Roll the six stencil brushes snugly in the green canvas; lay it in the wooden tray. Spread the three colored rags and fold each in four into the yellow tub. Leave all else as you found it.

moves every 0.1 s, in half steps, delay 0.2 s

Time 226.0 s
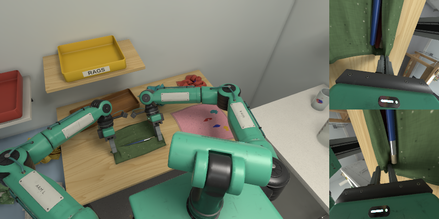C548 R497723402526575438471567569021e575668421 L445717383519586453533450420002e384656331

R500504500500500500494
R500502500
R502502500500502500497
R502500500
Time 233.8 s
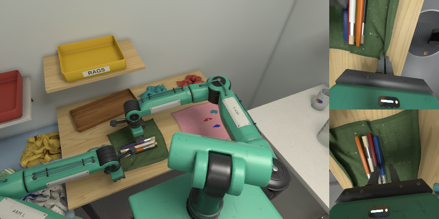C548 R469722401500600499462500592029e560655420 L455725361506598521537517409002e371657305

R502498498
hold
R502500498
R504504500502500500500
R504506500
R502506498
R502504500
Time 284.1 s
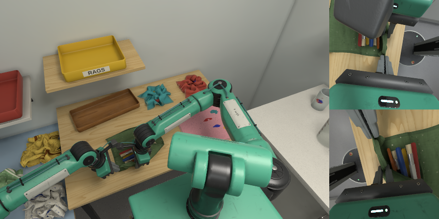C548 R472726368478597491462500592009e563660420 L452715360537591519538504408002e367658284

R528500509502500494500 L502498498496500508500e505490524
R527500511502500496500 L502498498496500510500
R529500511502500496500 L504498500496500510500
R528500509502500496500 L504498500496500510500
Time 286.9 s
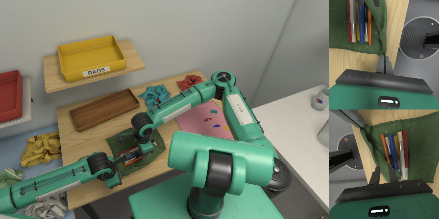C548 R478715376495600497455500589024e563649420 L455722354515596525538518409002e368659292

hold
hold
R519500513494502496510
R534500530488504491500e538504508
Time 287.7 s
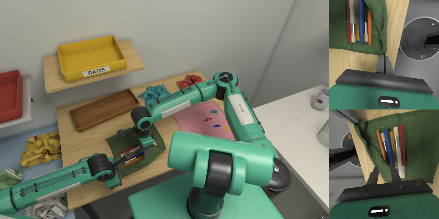C548 R481715382501599489456511589034e568651421 L455722354515595526538518409002e368659292

R538504546471504483500
R536508544471502483500
R528512537471502485500
R523514525469502486500e494530498
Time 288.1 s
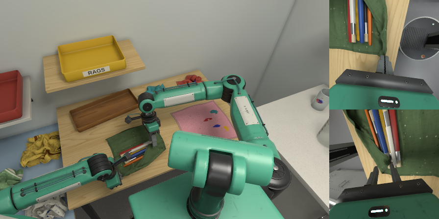C548 R491716393513594467462535586034e576656422 L455722354515595526538518409002e368659291

R518518509471502487500e490528498
R516522495475500489500
R513520489480500491500
R507510490486500493500
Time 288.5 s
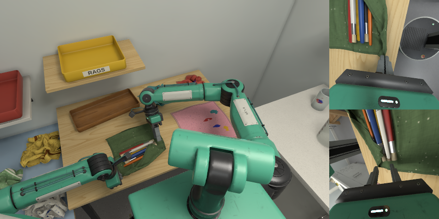C548 R495719399521582447468557576034e576662422 L455722354515595526538518409002e368659292

R506506492
hold
hold
hold
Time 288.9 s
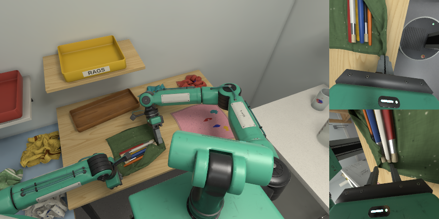C548 R497722398525574438471567569034e575667421 L455722354515595526538518409002e368659292

R504500496
R505500490
R507498484
R509498482
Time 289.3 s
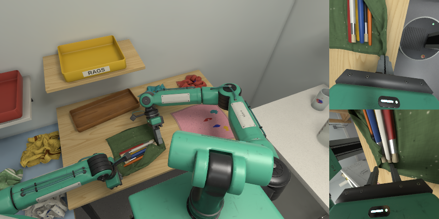C548 R497722397526575439471567569034e575667421 L455722354515595526538518409002e368659292

R511498479
R511498481498500500500
R509498482
R509500482
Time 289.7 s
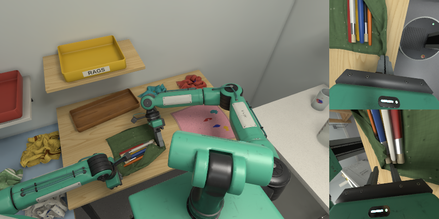C548 R499722393526575439471567569034e577667421 L455722354515595526538518409002e368659292

R507498480
R503498480e500496500
R501498482
R499498482
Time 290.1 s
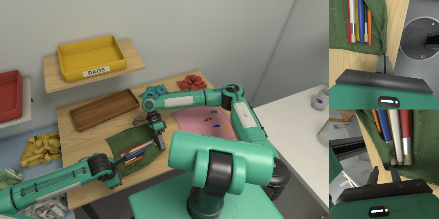C548 R500722389526574438471567568034e578668421 L455722354515595526538518409002e368659292

R499500486
R500498490
R500498494
hold
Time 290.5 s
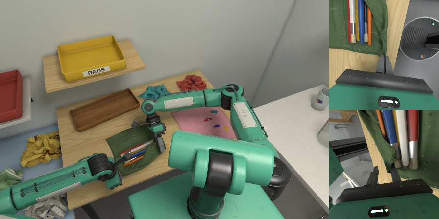C548 R500722386526574438471567568034e578668421 L455722354515595526538518409002e368659292

hold
hold
R502500500500500500494
hold
R502500500500500500494
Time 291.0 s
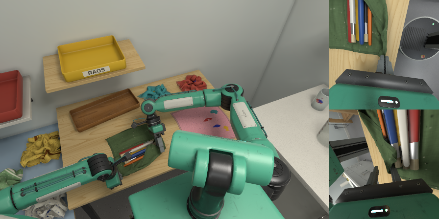C548 R499722386526574438471567568034e578668421 L455722354515595526538518409002e368659292

R502502502
R500502502500500500494
R500502502
R502502502502500502494
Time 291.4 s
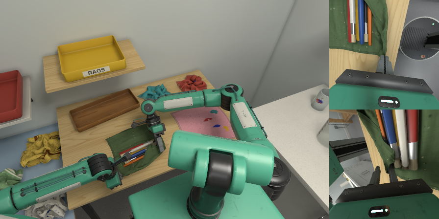C548 R499723386526574438472567568017e577668421 L455722354515595526538518409002e368659292

R502502502
R502500502500500500496
R500500502
R500500502500502500497
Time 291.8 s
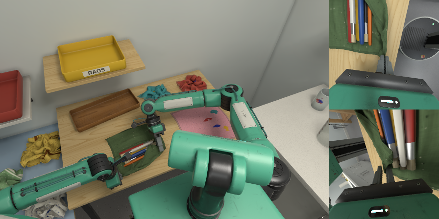C548 R499723387525575438471567569005e577668421 L455722354515595526538518409002e368659292

hold
hold
hold
hold
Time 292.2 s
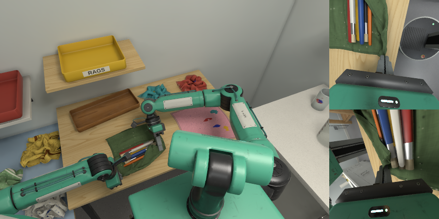C548 R499724388525574438472567569002e577668421 L455722354515595526538518409002e368659292

R504494500508498504504
R506490500516498507500
R508484498522500509500
R510482496529500511500e518462503
R512486495531500512500e524460503
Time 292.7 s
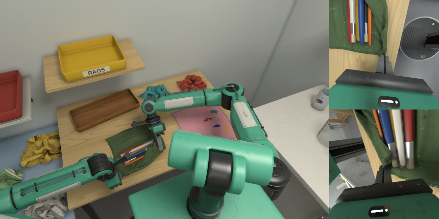C548 R499723388524579443470562572002e579667422 L455722354515595526538518409002e368659292

R512492495531498514500
R512494493531498514500
R512494491531500514500
R514496491531500512500
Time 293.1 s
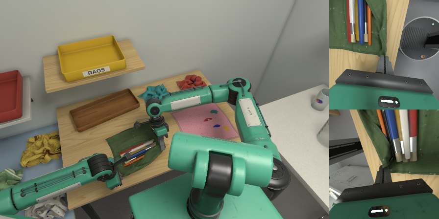C548 R501721387516591462465542584002e584659422 L455722354515595526538518409002e368660291

R514498491531500512500
R511500489531500512500
R509502490531500514500
R509504490529500513500
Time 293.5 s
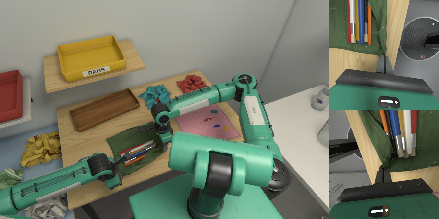C548 R504720385507598484462518591002e588654422 L455722354515595526538518409002e368660291

R508506492527500511500e494484500
R506506494522500509500
R506504494516500507500
hold
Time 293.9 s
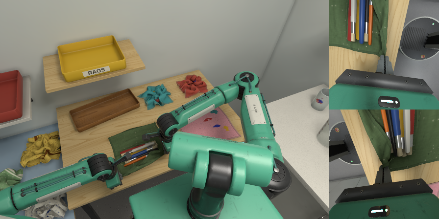C548 R505721383497600505461494592002e588650422 L455722354515595526538518409002e368659292

hold
hold
hold
hold
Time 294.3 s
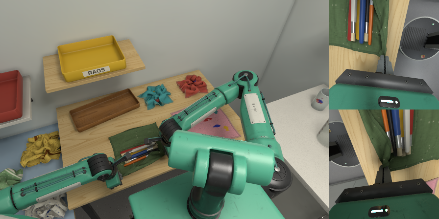C548 R506722383494599513462486591002e588650422 L455722354515595526538518409002e368659292

hold
R502506498500500498500 L502498500
R502514498498502498500
R500518500496502498500
R500516500496500498500
R502508498498500498500
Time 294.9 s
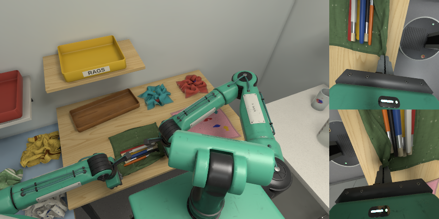C548 R506724383495599512462487592002e587651422 L455722354515595526538518409002e368659292

R502502498
hold
hold
R498500496498500500510
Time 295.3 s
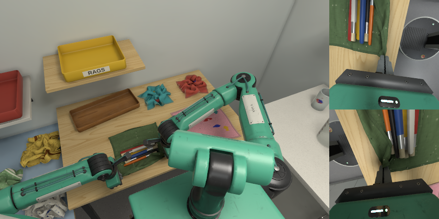C548 R505726383497599510462490592002e586652422 L455722354515595526538518409002e368659292

R492500492496500500500
R487500489494500500500
R485500485494500498500
R489500481494500498500
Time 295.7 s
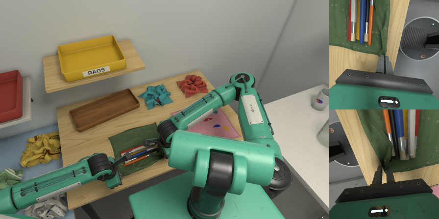C548 R504726382497600508462492592012e586653422 L455722354515595526538518409002e368659292

R493500476496500498500
R501500476496500498500
R507500478
R509500480498500500500
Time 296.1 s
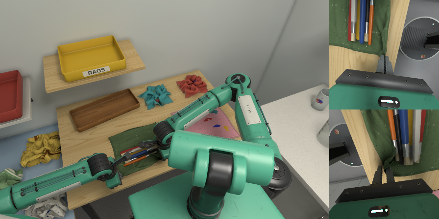C548 R502727378498600504462496592012e581654422 L455722354515595526538518409002e368659292

R509498478498500500500
R511498477498500498500
R511498477498500498500
R511500477498500500500
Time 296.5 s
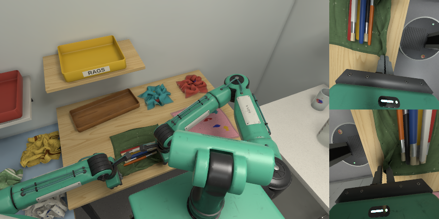C548 R503727373499600502462498592012e580655422 L455722354515595526538518409002e368659292

R511500477498500500500
R509498484498500500500
R507498488
hold
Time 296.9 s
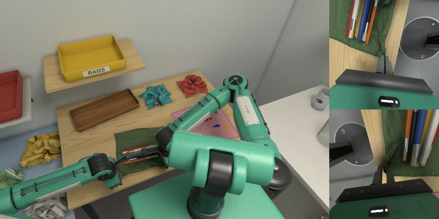C548 R505727369500600501462499592012e579656422 L455722354515595526538518409002e368659292

hold
hold
hold
R504474498498500500503
R500452498
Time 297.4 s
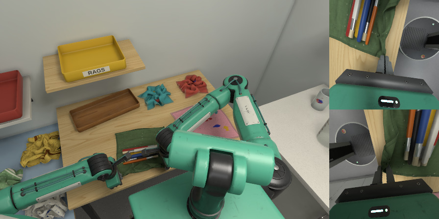C548 R505727368500600500462500592012e579656422 L455722354515595526538518409002e368659292

R484444503498504502500
R460448510498508504500
R431466519498510504500
R409490523498510504500
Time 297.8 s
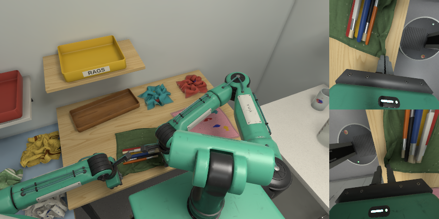C548 R504719368499600499463500593015e579652422 L455722354515595526538518409002e368659292

R407506519498512506500
R419514514500510506500
R440518511500508504500
R462520506500506504500
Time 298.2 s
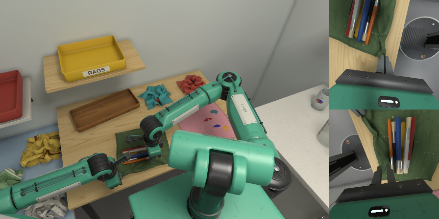C548 R486715373496600498470501596015e568651421 L455722354515595526538518409002e368659292

R482512503
hold
hold
hold
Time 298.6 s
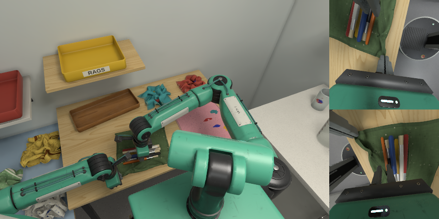C548 R477719374494600498475500597015e561654420 L455722354515595526538518409002e368659292

R498508496500502498500
R494518492502502496500
R492524490502500496500
R492520492502500498500
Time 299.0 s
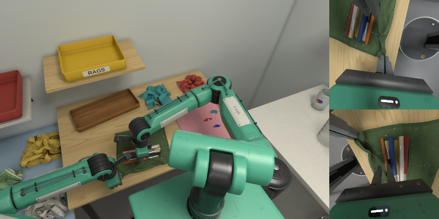C548 R476720374495600498475501597015e560655420 L455722354515595526538518409002e368659292

R496512494
hold
hold
R504498500
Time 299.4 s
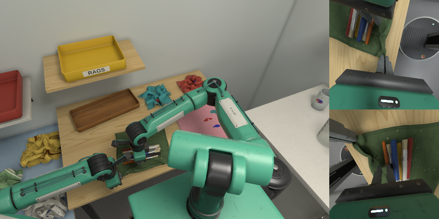C548 R474724373496600499475500597015e556657419 L455722354515595526538518409002e368659292

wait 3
R502500498
hold
R502500500
R502500500
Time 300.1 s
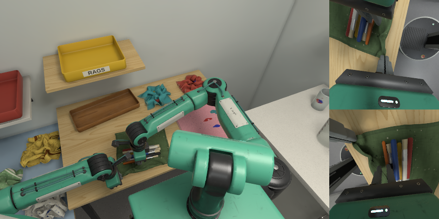C548 R474724373496600499475500597015e556657419 L455722354515595526538518409002e368659292

hold
R502500498
R502500498
hold
R504500500
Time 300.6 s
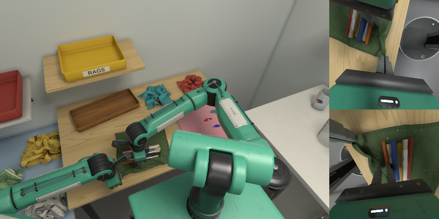C548 R474725373496600499475500597015e556657419 L455722354515595526538518409002e368659292

R504502500
hold
R502498498
hold
hold
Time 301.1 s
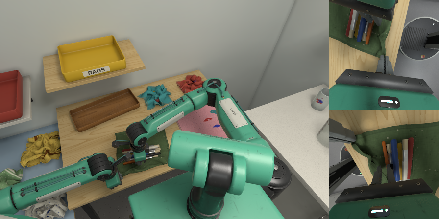C548 R474725373496600499475500597015e556658419 L455722354515595526538518409002e368659292

hold
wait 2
R504498496
R504498492
R505498490
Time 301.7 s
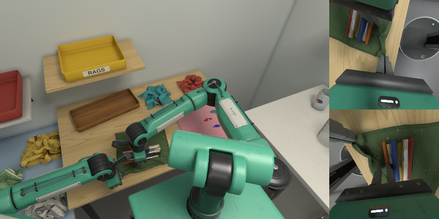C548 R474725373496600499475500597015e556658419 L455722354515595526538518409002e368659292

R505500490
R505500490
R505500490
R504498490
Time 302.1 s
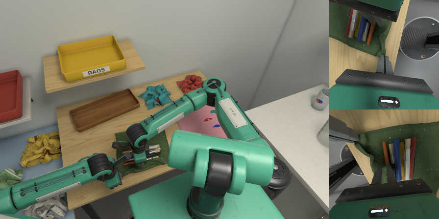C548 R475725371496600499475500597015e556658419 L455722354515595526538518409002e368659292

R504500490
R505500490
R506500492
R504500494
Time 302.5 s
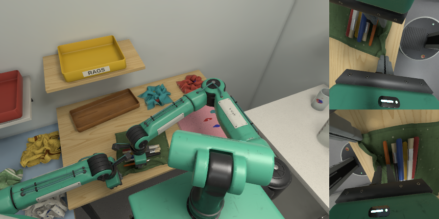C548 R475725369496600499475500597015e555658419 L455722354515595526538518409002e368659292

hold
hold
hold
R502494502500500498504
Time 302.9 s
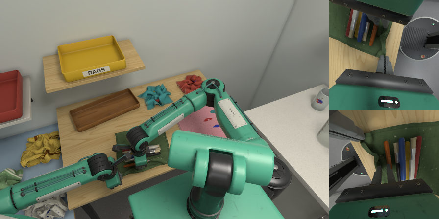C548 R475725368496600499475500597015e555658418 L455722354515595526538518409002e368659292

R502492504500498496500
R498494510502498496500
R497498516502500496500
R497500516
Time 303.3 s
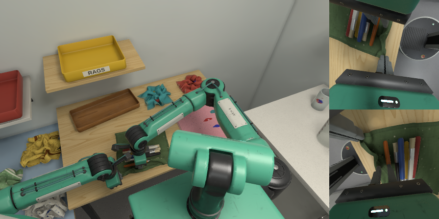C548 R475724369498600499475500597019e554657418 L455722354515595526538518409002e368659292

R498500510500500498500
R500506504
R502512500
R502512500
